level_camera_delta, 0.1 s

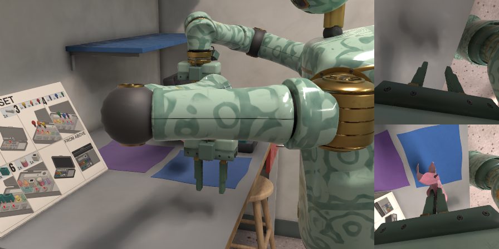R 31 258 1108, -1 100 1, 95 1 -32, 4. L 50 383 843, 0 100 0, 95 0 -32, 42. Base. Camera 469, 0 27 96, 100 1 0

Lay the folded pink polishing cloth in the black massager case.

R501500502500500500496 L501500502500500500500 B499464500
